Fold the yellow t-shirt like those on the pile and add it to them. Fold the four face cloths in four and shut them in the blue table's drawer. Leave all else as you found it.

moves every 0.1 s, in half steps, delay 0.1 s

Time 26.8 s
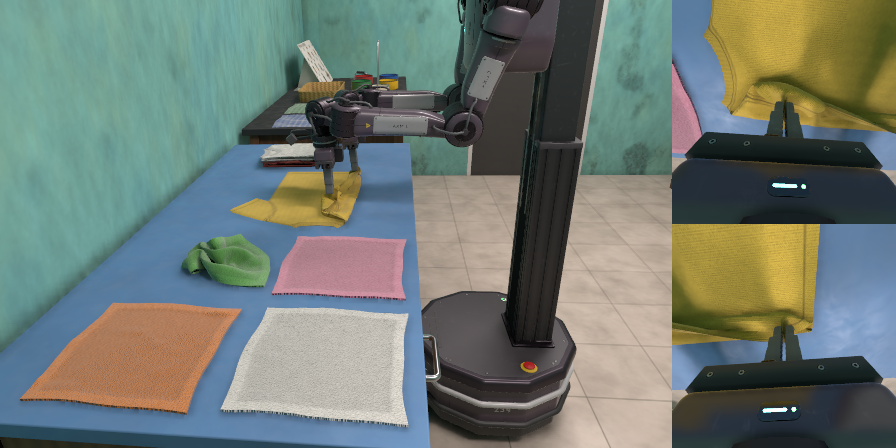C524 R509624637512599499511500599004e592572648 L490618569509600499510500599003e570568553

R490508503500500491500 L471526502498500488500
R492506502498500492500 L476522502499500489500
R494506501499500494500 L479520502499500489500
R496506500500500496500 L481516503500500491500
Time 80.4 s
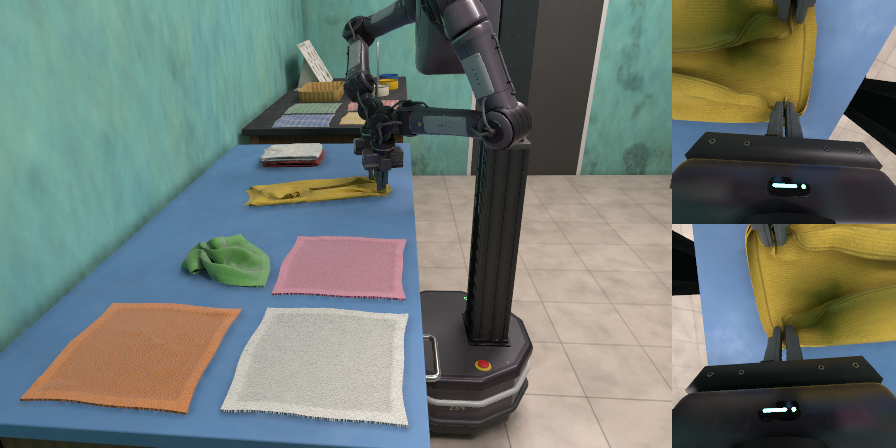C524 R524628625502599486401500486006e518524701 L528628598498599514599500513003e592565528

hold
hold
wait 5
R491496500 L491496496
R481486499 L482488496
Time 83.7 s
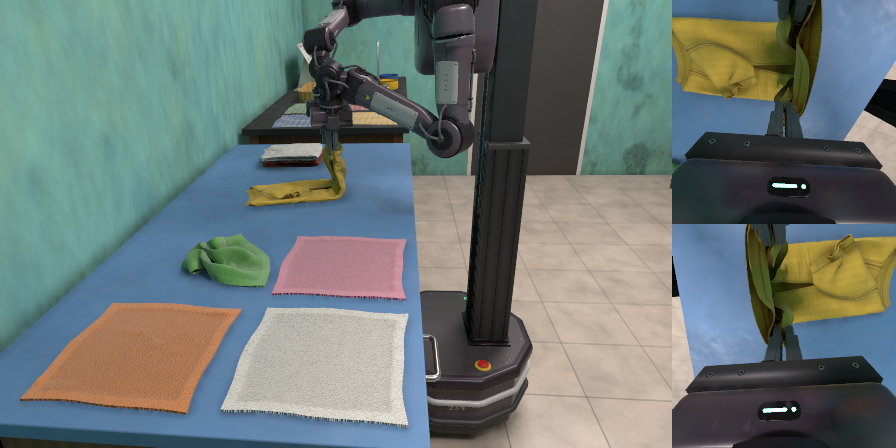C524 R489597621501599486401499486004e510505696 L493596593498599514599500513003e565573541

hold
hold
hold
B501500500
B508502500
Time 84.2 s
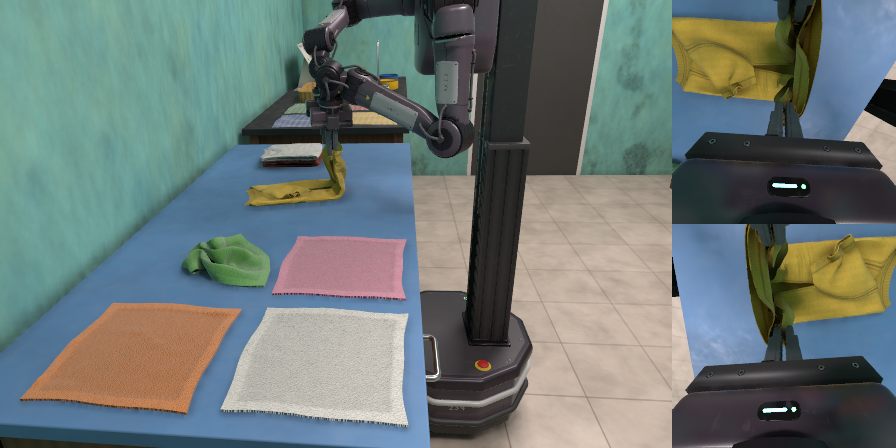C524 R489597621501599486401499486004e510505696 L493597593498599514599500513003e565573541

B519505500
B529507500
B533508500
B530507500
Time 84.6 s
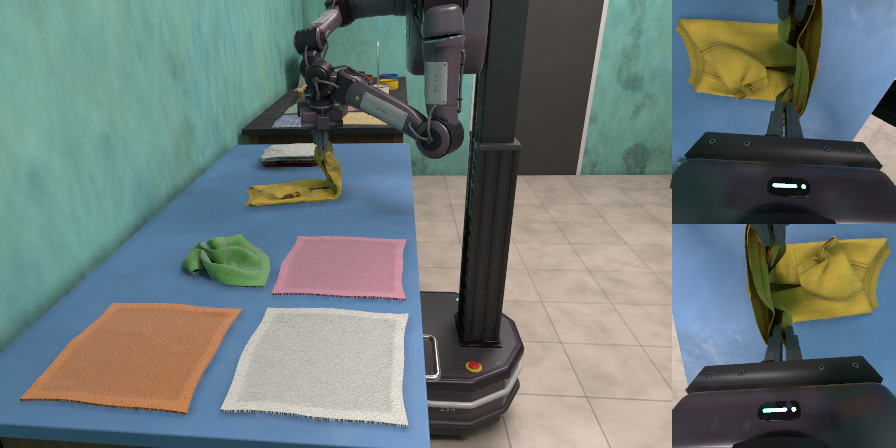C524 R478597619501599486401500486004e499505694 L482597591498599514599500513003e554573539

B519504499
L513494500
hold
hold
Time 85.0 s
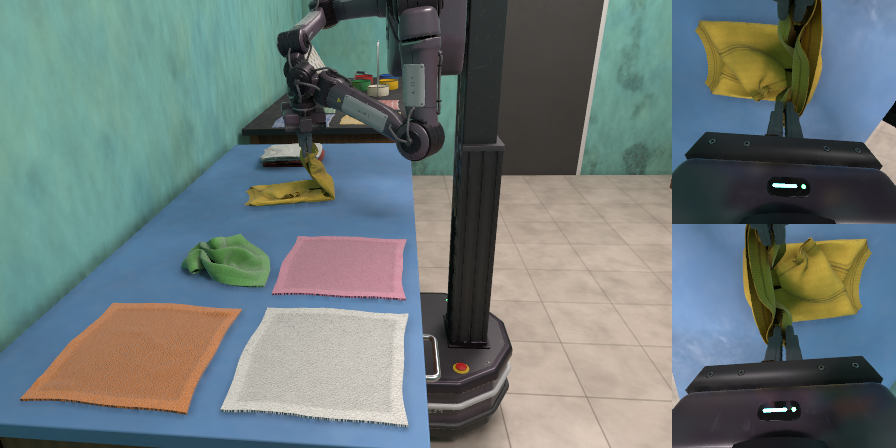C524 R473596618501599486401499486004e494504694 L477596591498599514599500513003e550573538

hold
hold
hold
hold
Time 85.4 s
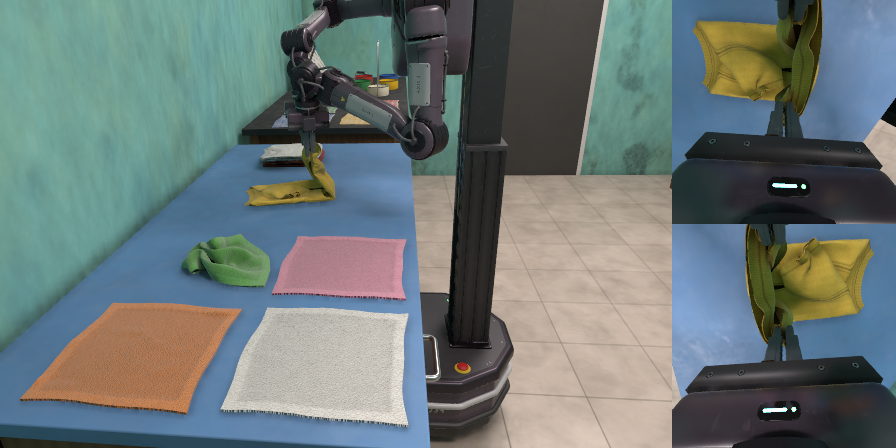C524 R473597619502599486401500487004e494505694 L477597591498599514599500513003e549573539

hold
hold
hold
hold
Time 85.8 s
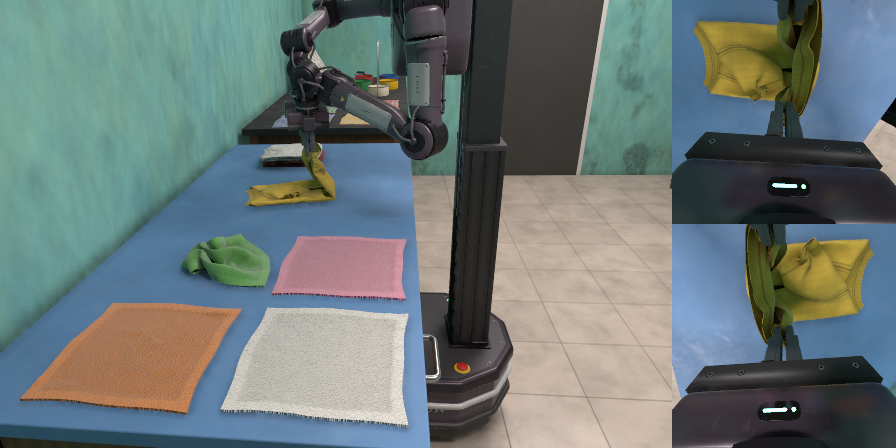C524 R473596619501599486401499486004e494505694 L478596591498599514599500513003e549573538

hold
R492500498 L490500499
R482500496 L482500496
R475504495 L475504495
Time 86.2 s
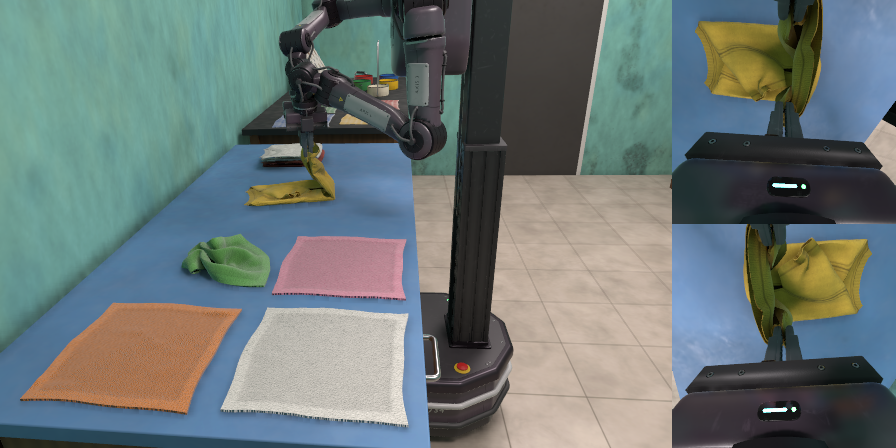C524 R471597618501599486401500486004e493505693 L475597590498599514599500513003e548573540

R470508496 L469508494
R468514495 L467512493498500501500
R468518495503500501500 L467516493
R466520496 L467520493
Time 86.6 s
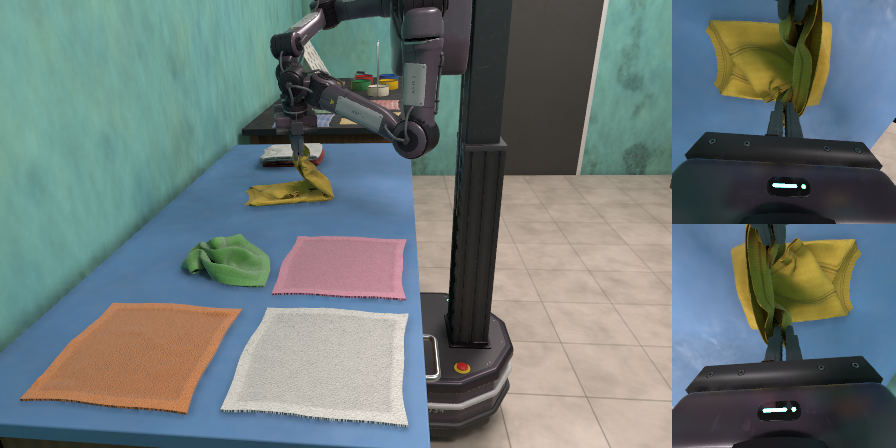C524 R463600617502599487401500486004e491506689 L468600589498599513599500513003e544574544

R465522494 L467524493
R465526494 L465526494498500501500
R465528494 L464528492
R465528494 L464530492
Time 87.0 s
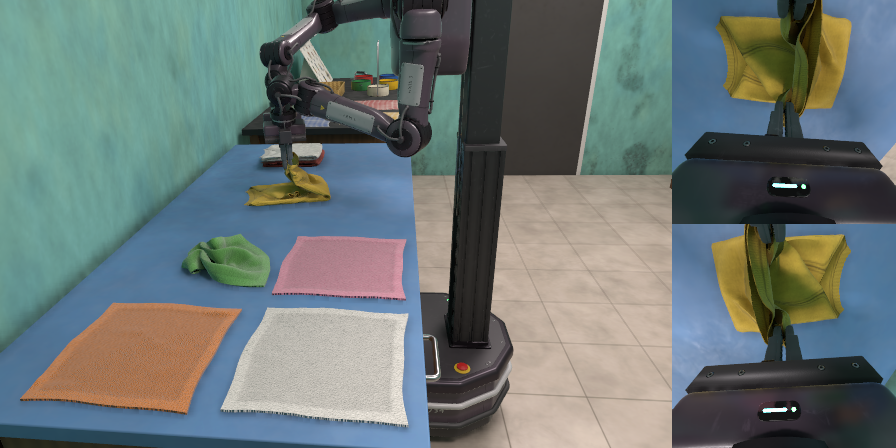C524 R455606616501599487401500486004e489509683 L460606588499599512599500513003e541573548

R465530494503500501500 L464530492
R465530494 L465530494
R467530493 L467530493498500501500
R468530495 L469530494
